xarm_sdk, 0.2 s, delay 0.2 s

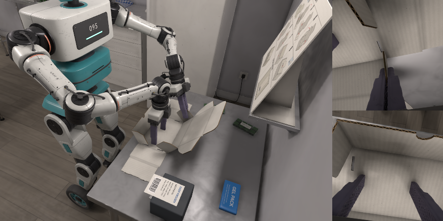R 479 -59 15, 0 0 -100, -4 100 0, 89. L 552 84 50, 40 -16 -90, 12 98 -12, 2. Base. Camera 770 -697 741, -29 71 -64, 91 42 5
right.set_servo_cartesian([478.8, -58.8, 14.9, 180.0, 0.2, -177.7])
right.set_gripper_position(592)
left.set_servo_cartesian([551.8, 84.1, 49.9, -172.2, 24.3, 176.0])
left.set_gripper_position(15)
base.move(0.0, 0.0, 0.0)

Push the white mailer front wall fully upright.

right.set_servo_cartesian([475.1, -62.1, 53.1, 179.4, 1.6, -167.5])
right.set_gripper_position(731)
left.set_servo_cartesian([528.9, 83.5, 43.4, -177.4, 52.4, 172.3])
left.set_gripper_position(0)
base.move(0.2, 0.1, 0.0)
